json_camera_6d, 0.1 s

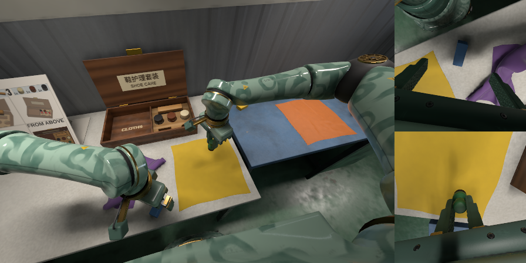R 56 42 533, 0 62 78, -58 -64 50, 20. L -131 191 416, 0 61 79, -94 -27 21, 110. Base. Head -12 52. Camera 1348, 0 -61 -79
{"right": {"position": [0.056, 0.042, 0.533], "rotation": [-0.812, 0.458, -0.363, -0.584, -0.636, 0.504], "gripper": 0.020}, "left": {"position": [-0.131, 0.191, 0.416], "rotation": [-0.345, 0.746, -0.569, -0.938, -0.271, 0.214], "gripper": 0.110}, "base": [0.000, 0.000, 0.000], "head": [-0.210, 0.909]}

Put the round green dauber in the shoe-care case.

{"right": {"position": [0.052, 0.026, 0.521], "rotation": [-0.817, 0.452, -0.359, -0.577, -0.640, 0.507], "gripper": 0.000}, "left": {"position": [-0.130, 0.201, 0.428], "rotation": [-0.354, 0.741, -0.570, -0.935, -0.283, 0.212], "gripper": 0.070}, "base": [0.000, 0.000, 0.000], "head": [-0.209, 0.909]}
